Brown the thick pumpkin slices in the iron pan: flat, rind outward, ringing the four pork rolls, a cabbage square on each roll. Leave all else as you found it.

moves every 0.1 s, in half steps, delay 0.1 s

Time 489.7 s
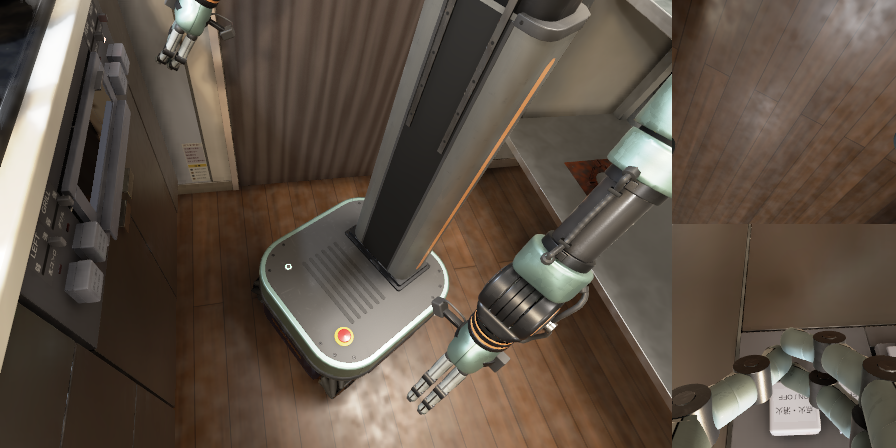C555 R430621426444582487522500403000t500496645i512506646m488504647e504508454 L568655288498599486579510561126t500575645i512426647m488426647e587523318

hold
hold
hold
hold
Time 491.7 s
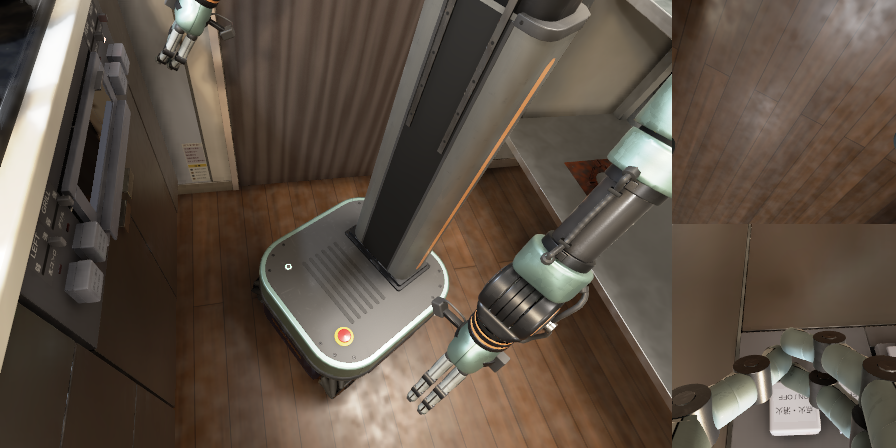C555 R430621426444582487522500403000t500496645i512506646m488504647e504508454 L568655288498599486579510561126t500575645i512426647m488426647e587523318

hold
hold
hold
hold
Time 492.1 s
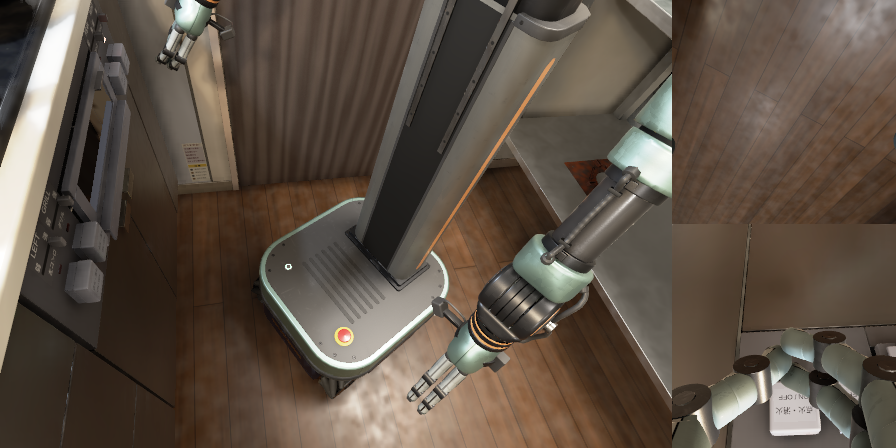C555 R430621426444582487522500403000t500496645i512506646m488504647e504508454 L568655288498599486579510561126t500575645i512426647m488426647e587523318

hold
hold
hold
hold
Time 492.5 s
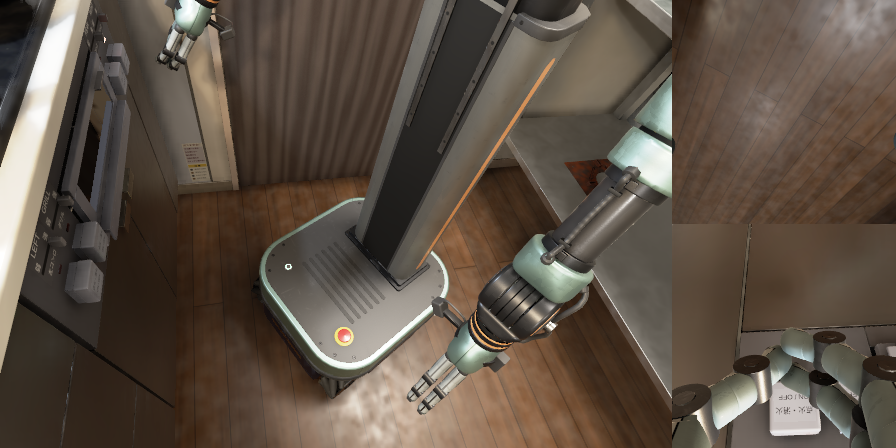C555 R430621426444582487522500403000t500496645i512506646m488504647e504508454 L568655288498599486579510561126t500575645i512426647m488426647e587523318

hold
hold
hold
hold
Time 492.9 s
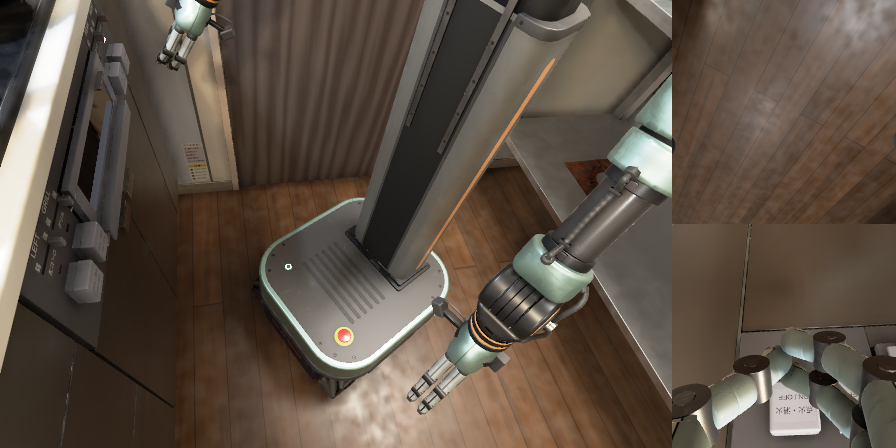C555 R430621426444582487522500403000t500496645i512506646m488504647e504508454 L568655288498599486579510561126t500575645i512426647m488426647e587523318

hold
hold
hold
hold
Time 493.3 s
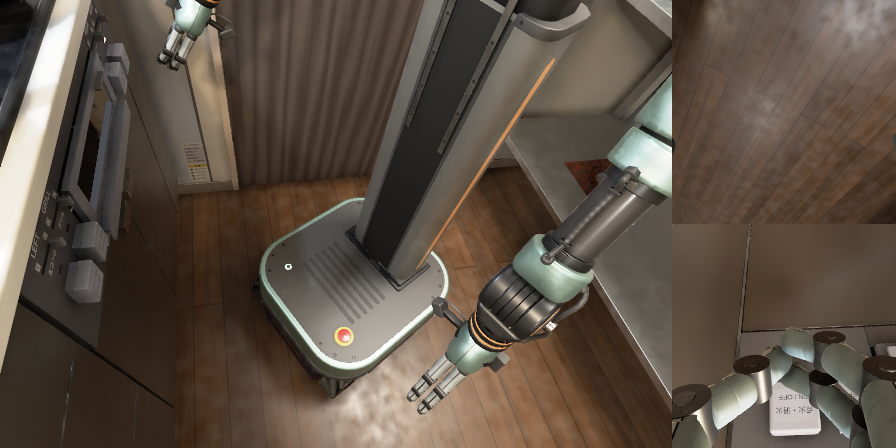C555 R430621426444582487522500403000t500496645i512506646m488504647e504508454 L568655288498599486579510561126t500575645i512426647m488426647e587523318

hold
hold
hold
hold
